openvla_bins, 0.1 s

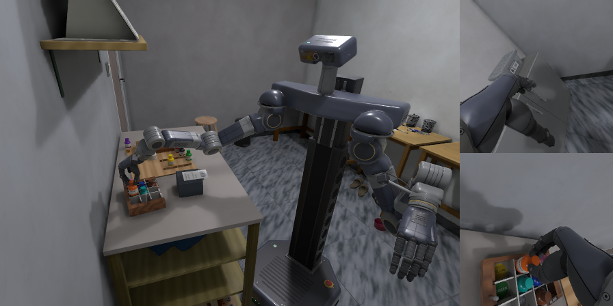R -406 119 1023, -5 88 47, -98 -13 15, 12, tips 15 32 124, 24 58 125, 6 61 126, -10 43 56, -22 42 50. L 428 271 636, -15 95 28, 57 -15 81, 96, tips 15 12 123, 21 -106 124, 4 -106 125, -13 -107 122, -28 -104 102. Base. Camera 680, 3 -90 -44

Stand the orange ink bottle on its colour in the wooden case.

128 132 130 128 128 128 0 128 128 128 128 128 128 128 128 128 128 128 128 128 128 128 128 128 128 128 128 128 255 128 128 128 128 128 128 128 128 128 128 128 128 128 128 128 128 128 128
